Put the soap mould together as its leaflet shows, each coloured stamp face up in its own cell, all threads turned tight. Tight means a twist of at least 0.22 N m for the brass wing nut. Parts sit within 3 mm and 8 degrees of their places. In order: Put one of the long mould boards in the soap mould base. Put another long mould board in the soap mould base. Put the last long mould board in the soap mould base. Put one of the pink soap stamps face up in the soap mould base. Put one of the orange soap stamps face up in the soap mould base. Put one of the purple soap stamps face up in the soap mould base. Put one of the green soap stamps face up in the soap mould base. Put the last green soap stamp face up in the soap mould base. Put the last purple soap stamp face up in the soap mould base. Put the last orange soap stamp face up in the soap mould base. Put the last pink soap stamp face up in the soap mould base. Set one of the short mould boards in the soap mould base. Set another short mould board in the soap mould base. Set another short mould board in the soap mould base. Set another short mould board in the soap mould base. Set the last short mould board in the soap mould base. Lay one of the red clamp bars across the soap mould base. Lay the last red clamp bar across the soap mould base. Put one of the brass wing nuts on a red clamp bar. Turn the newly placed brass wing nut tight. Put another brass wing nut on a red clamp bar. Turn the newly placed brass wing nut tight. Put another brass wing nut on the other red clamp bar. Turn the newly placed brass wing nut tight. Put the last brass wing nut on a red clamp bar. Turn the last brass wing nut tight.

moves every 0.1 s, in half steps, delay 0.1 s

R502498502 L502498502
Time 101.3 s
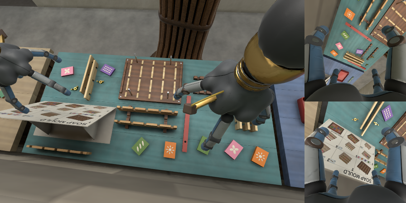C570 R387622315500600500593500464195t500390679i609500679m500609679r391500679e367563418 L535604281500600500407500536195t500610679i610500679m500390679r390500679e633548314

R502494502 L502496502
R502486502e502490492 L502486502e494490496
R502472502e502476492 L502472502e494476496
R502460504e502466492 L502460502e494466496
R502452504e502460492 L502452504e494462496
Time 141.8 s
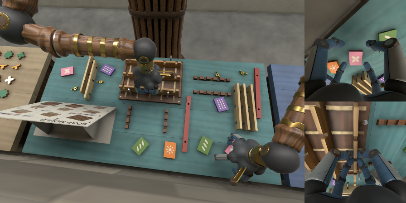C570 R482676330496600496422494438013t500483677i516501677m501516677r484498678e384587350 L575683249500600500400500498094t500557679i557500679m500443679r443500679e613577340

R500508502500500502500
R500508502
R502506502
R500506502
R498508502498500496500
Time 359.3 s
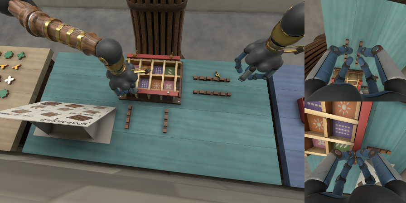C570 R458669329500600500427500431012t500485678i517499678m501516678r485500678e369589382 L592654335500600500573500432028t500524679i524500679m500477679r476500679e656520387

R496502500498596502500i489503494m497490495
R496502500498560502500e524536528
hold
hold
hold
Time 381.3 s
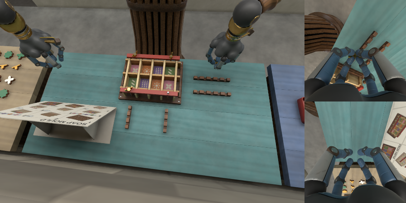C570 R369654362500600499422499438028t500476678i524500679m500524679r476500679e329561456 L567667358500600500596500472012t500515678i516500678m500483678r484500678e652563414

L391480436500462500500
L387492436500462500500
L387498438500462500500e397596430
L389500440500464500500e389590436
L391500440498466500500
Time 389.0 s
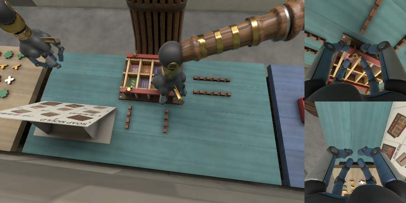C570 R369654362500600499422500438028t500476678i524500679m500524679r476500679e329561457 L506669322500600501457500410059t500539679i539500679m500460679r461500679e603561337

L500496512500492500500
L492492532500476500500
L487490550498466500500
L481494560498464500500
L489498560500464500500
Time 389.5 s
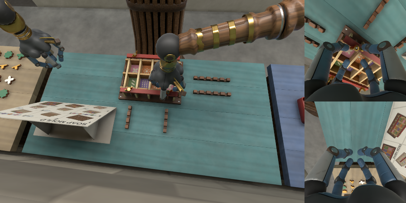C570 R369654362500600499422500438028t500476678i524500679m500524679r476500679e329561457 L504667330500600500475500403062t500542679i540500679m500460679r461500679e603564340

L511500554502466500500
L531502536502466500500t500496499
L544502507500464500500
L538500479500464500500t500497499
L519500454500464500500
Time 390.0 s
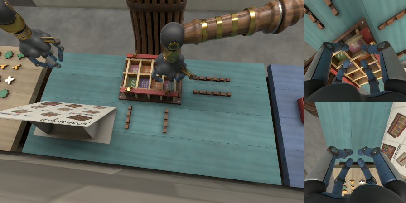C570 R369654362500600499422500438028t500476678i524500679m500524679r476500679e329561457 L509667338500600500510500400058t500538678i540500679m500460679r461500679e609572349

L493502444500464500500
L465502451500466500500t500503501
L446500469500466500500t500504502
L438498493500464500500t500504502
L442498521498464500500t500503501
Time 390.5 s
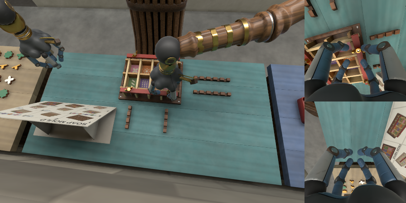C570 R369654362500600499422500438028t500476678i524500679m500524679r476500679e329561456 L502668326500600501543501410060t500540679i540500679m500460679r461500679e604578349

L461498543498466500500
L487500550498466500500t500498499
L517500544500466500500
L538500525500466502500t500496499
L550500497500464500500t500497499
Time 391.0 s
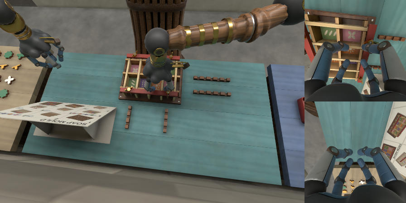C570 R369654362500600499422500438028t500476678i524500679m500524679r476500679e329561457 L497668335500600500571500430060t500540679i540500679m500460679r461500679e598588355

L544500467500464500500
L521502446500466500500
L495502438500466500500t500503501
L467500444500464500500
L451498463500464500500t500503501
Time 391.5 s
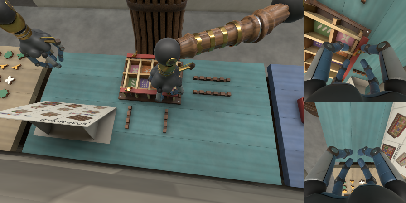C570 R369654362500600499422499438028t500476678i524500679m500524679r476500679e329561456 L502668323500600500591501458058t500538678i540500679m500460679r461500679e601592361

L444498493498466500500t500501501
L452498519498466500500
L475498538498466500500
L501500544498466500500t500496499
L529500538498466502500
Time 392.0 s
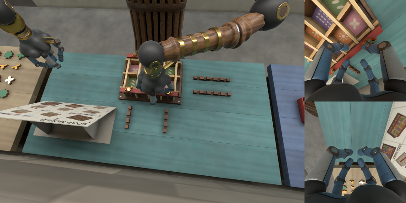C570 R369654362500600499422500438028t500476678i524500679m500524679r476500679e329561456 L491668324500600501600500491062t500541680i540500679m500460679r461500679e588600361

L550500517500464500500t500499499
L558500487500464500500
L547502461500464500500t500502500
L529502442500464500500t500504501
L503500436500466500500
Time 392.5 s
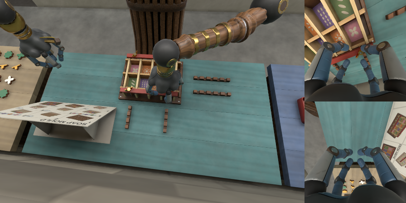C570 R369654362500600499422499438028t500476678i524500679m500524679r476500679e329561456 L502668322499600500596501526058t500538678i540500679m500460679r461500679e594605373

L475498446500466500500
L460498469500466500500
L456498497498466500500
L464500523496466500500
L487500542496466500500t500496499
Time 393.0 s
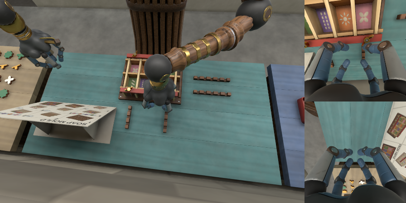C570 R369654362500600499422500438028t500476678i524500679m500524679r476500679e329561456 L495668313500600501582500557063t500543679i540500679m500460679r461500679e582608369

L513498548498464500500
L541500539500464500500e515526558
L560500517500464500500t500502501e523516550
L568500487500464500500t500503501
L552502485500472500500t500503501
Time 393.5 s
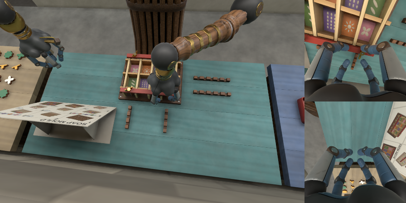C570 R369654362500600499422499438028t500476678i524500679m500524679r476500679e329561457 L502668320499600500558501582057t500537678i540500679m500460679r461500679e583615384

L524502516t500503501
L503500534500498498500
Lt500501500
L500500508t500499500
hold
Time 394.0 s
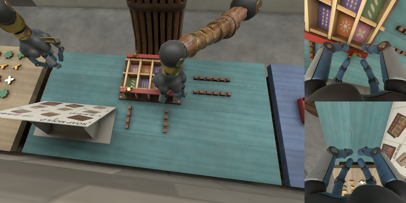C570 R369654362500600499422500438028t500476678i524500679m500524679r476500679e329561456 L507669323500600499550501587061t500541679i540500679m500460679r461500679e584617390

hold
hold
L502498502500492500500t500497500i498500500m500502500r502500500
L500498502500486500500t500494500i495500500m500505500r505500500
Li495500500
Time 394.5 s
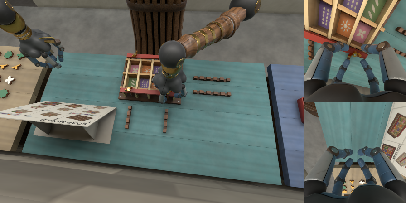C570 R369654362500600499422499438028t500476678i524500679m500524679r476500679e329561456 L507669323500600500546500589057t500538679i539500679m500461679r461500679e584617391

L500498502500498502500t500494500i495500500m500505500r505500500
Lt500494500i495500500m500505500r505500500
L502500502500500500500t500494500i495500500m500505500r505500500
Lt500494500i495500500m500505500r505500500
Lt500494500i494500500m500505500r505500500
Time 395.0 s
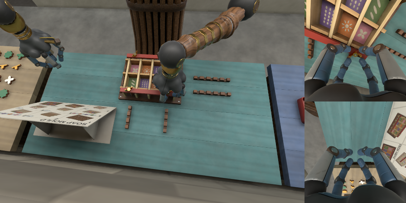C570 R369654362500600499422499438028t500476678i524500679m500524679r476500679e329561456 L506669323500600500544500590040t500528679i531500679m500468679r469500679e583618391

Lt500494500i494500500m500505500r505500500
Lt500494500i494500500m500506500r505500500
Lt500494500i494500500m500506500r505500500
L502498502500506500500t500494500i494500500m500506500r505500500
L502498502500540500500t500494500i494500500m500506500r506500500
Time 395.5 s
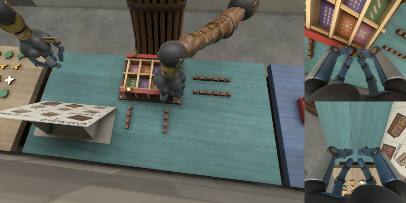C570 R369654362500600499422499438028t500476678i524500679m500524679r476500679e329561456 L506669323500600500545500589023t500519679i523500679m500476679r476500679e583618391

L502500502500576500500t500494500i494500500m500506500r506500500
L504500500500590500500t500499499i494500499m500506499r506500499
L504500500500592502500i493500499m501501499r506500499
L502500500500592502500i494500500r506500500
L502498500500594502500i499500500m501502499r501500500
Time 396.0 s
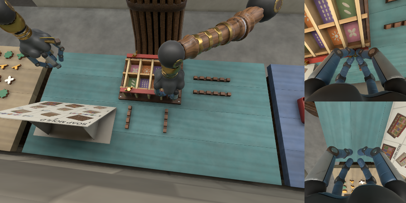C570 R369654362500600499422499438028t500476678i524500679m500524679r476500679e329561456 L506669323500600500593500536016t500516679i515500679m499481679r483500679e594608379

L502498500500594502500t500494497i495500496m501509496r505500496
L502500500500594502500t500490495i489500492m500514493r511500492
L502498502502592502500t500488494i485499491m500516492r514500492
L502498502502592502500m501513493
L502498502500594502500m503511494r511500494
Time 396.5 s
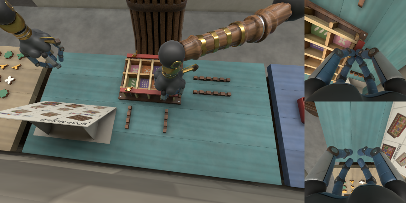C570 R369654362500600499422499438028t500476678i524500679m500524679r476500679e329561456 L507669323500600500586500449010t500515679i511500677m497485678r487500676e603592362

L500500502500594502500i494500496m504509495r506501496
L500500502500592500500i493500496m506510495r508501496
L500500502500586500500i491500495m504512493r510500495
L500500502500554502500
hold
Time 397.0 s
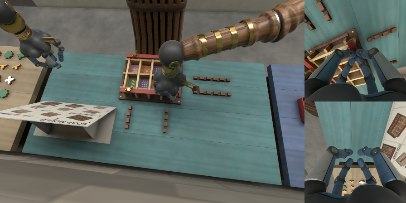C570 R369654362500600499422499438028t500476678i524500679m500524679r476500679e329561456 L507669323500600500521500402011t500516679i508499675m494485678r487501676e605575348

L498500502500504502500
hold
hold
L496500502500520500500
L496500502500538500500
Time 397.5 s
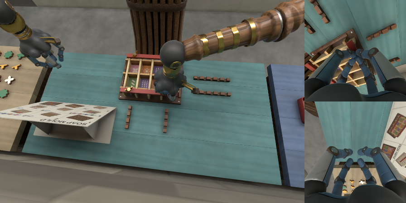C570 R369654362500600499422499438028t500476678i524500679m500524679r476500679e329561456 L507669323499600500516500401011t500516679i508499675m493485677r487501676e606573347

L496500502500528500500
hold
hold
L502498502500500500500
hold
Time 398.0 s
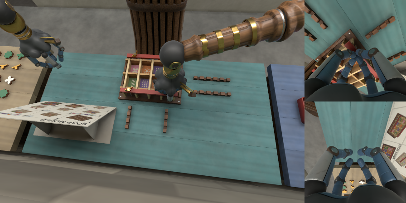C570 R369654362500600499422499438028t500476678i524500679m500524679r476500679e329561456 L507668322500600500501500400011t500516679i508499675m493485677r487501677e605570344

hold
hold
L502498502500500500500
hold
hold
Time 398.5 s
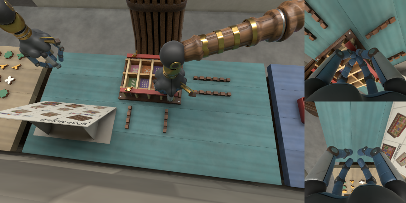C570 R369654362500600499422500438028t500476678i524500679m500524679r476500679e329561457 L507668322500600501502501400011t500516679i508499675m493485677r487501677e605570345

hold
L502500502500500500500m504513493r511499494
L500500502500490500500t500491494i495501496m504510494r509499495
L496502504498476500500t500499497i504501500m504502498r501499499
L496500504498468500500t500506499i513501503m504492501r492499501
L498498502500466500500t500508500i515500504m504490502r489499503
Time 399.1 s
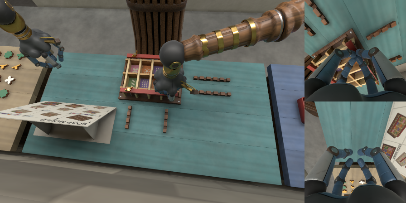C570 R369654362500600499422499438028t500476678i524500679m500524679r476500679e329561457 L507669323500600500515500401011t500517678i510500675m494486677r487501676e606572346

L500494502500470500500t500508501i513500504m504491502r489499503
L502488502500474500500m504495502r494500502
L504478502500484500500t500501500i502500500
L510468504500492500500
L528456506500494500500t500499500
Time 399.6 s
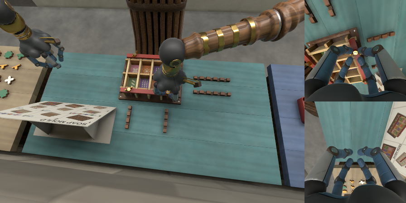C570 R369654362500600499422500438028t500476678i524500679m500524679r476500679e329561457 L507665323500600500538501407029t500525679i524500679m500476679r476500679e606576349

L550446507500494500500
L580450513500490500500
L604462516500486500500
L620476518500482500500
L624488520502480500500
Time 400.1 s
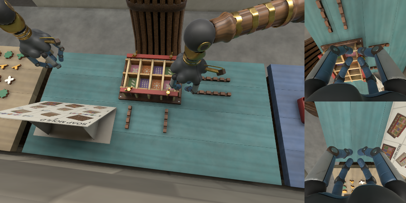C570 R369654362500600499422500438028t500476678i524500679m500524679r476500679e329561457 L527653325499600499547500412028t500524679i523500679m500476679r476500679e622569358

L624496520502480498500
L626500520502480498500
L624500520502480500500
L624500520500480500500
L620500518500482498500
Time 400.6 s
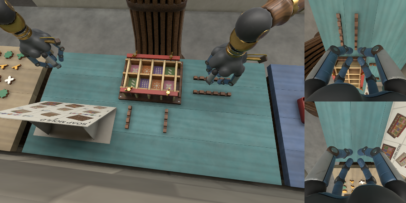C570 R369654362500600499422499438028t500476678i524500679m500524679r476500679e329561456 L561652331499600500563501423028t500524679i523500679m500476679r476500679e645560385

L614502518500486498500
L598504517500490498500
L578506513500492500500e517484556
L552508509500494500500
L530506506
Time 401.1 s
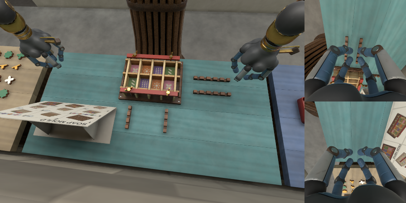C570 R369654362500600499422499438028t500476678i524500679m500524679r476500679e329561456 L589653335499600500572500430028t500524679i523500679m500476679r476500679e655552407

L514504504
hold
hold
L500498502
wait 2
L498498502
hold
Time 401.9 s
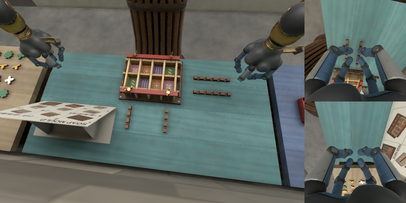C570 R369654362500600499422499438028t500476678i524500679m500524679r476500679e329561456 L591654335500600500572500431028t500524679i523500679m500476679r476500679e656551410

hold
hold
hold
hold
hold
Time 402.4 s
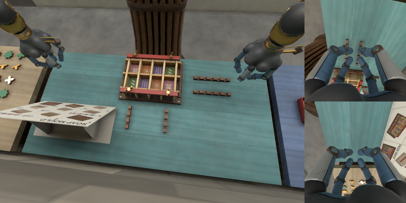C570 R369654362500600499422499438028t500476678i524500679m500524679r476500679e329561456 L591654335500600500572500431028t500524679i523500679m500476679r476500679e656551410

hold
hold
hold
hold
hold
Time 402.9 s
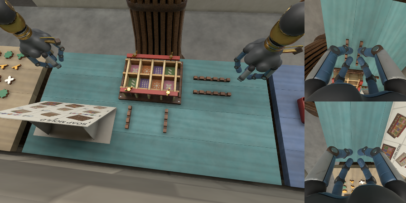C570 R369654362500600499422499438028t500476678i524500679m500524679r476500679e329561456 L591654335500600500572500431028t500524679i523500679m500476679r476500679e656551410

done
